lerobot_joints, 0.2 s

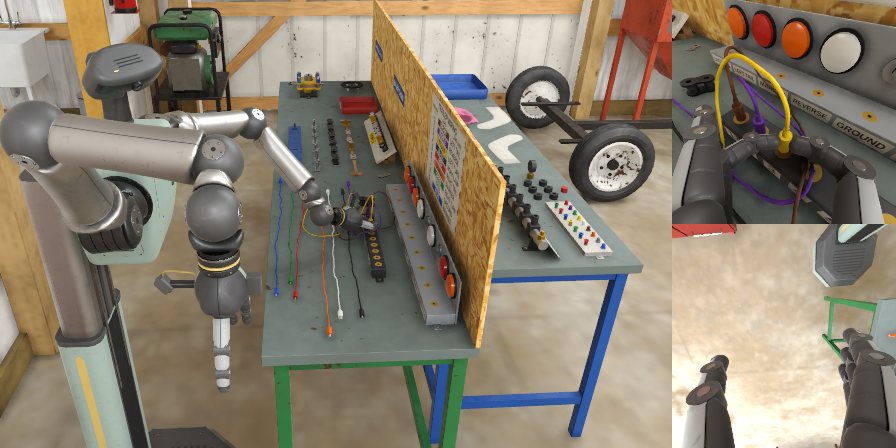R joints 6 143 -18 94 -77 52 -2, 339 -592 435, 0 0 -100, 0 100 0, 126, tips 0 -75 145, 23 74 147, 0 74 147, -23 74 147. L joints 80 51 -123 89 -11 -64 -133, 688 459 54, 74 52 -43, 57 -82 0, 7, tips 0 14 129, 23 -84 143, 0 -11 132, -23 -81 144. Torso joints 822. Base. Camera 460 -1316 1057, 5 87 -49, 100 -6 0
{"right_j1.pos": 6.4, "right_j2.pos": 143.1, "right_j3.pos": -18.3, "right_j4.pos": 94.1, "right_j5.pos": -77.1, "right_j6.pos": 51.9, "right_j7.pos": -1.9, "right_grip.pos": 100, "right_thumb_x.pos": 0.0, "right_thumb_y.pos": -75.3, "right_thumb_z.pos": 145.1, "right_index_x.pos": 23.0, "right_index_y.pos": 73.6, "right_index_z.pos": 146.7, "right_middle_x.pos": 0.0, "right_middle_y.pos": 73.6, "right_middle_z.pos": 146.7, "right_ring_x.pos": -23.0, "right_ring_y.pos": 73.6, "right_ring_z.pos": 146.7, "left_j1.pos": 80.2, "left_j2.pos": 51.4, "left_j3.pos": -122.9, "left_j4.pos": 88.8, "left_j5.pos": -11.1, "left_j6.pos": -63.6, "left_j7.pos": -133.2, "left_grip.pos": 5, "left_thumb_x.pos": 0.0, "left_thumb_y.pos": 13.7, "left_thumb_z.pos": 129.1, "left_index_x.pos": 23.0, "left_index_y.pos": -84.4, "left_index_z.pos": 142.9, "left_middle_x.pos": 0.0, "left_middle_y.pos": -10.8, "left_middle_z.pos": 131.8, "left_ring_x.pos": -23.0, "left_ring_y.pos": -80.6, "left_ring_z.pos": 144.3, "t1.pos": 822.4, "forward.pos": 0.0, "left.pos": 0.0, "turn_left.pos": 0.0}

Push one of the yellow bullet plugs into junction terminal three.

{"right_j1.pos": 6.1, "right_j2.pos": 143.2, "right_j3.pos": -18.1, "right_j4.pos": 93.9, "right_j5.pos": -77.1, "right_j6.pos": 52.1, "right_j7.pos": -1.8, "right_grip.pos": 100, "right_thumb_x.pos": 0.0, "right_thumb_y.pos": -75.3, "right_thumb_z.pos": 145.1, "right_index_x.pos": 23.0, "right_index_y.pos": 73.6, "right_index_z.pos": 146.8, "right_middle_x.pos": 0.0, "right_middle_y.pos": 73.6, "right_middle_z.pos": 146.8, "right_ring_x.pos": -23.0, "right_ring_y.pos": 73.6, "right_ring_z.pos": 146.8, "left_j1.pos": 79.5, "left_j2.pos": 50.7, "left_j3.pos": -123.3, "left_j4.pos": 87.9, "left_j5.pos": -10.8, "left_j6.pos": -63.1, "left_j7.pos": -133.0, "left_grip.pos": 0, "left_thumb_x.pos": 0.0, "left_thumb_y.pos": -9.6, "left_thumb_z.pos": 110.0, "left_index_x.pos": 23.0, "left_index_y.pos": -88.7, "left_index_z.pos": 139.9, "left_middle_x.pos": 0.0, "left_middle_y.pos": 25.3, "left_middle_z.pos": 97.4, "left_ring_x.pos": -23.0, "left_ring_y.pos": -81.1, "left_ring_z.pos": 144.1, "t1.pos": 821.9, "forward.pos": 0.0, "left.pos": 0.2, "turn_left.pos": 0.0}
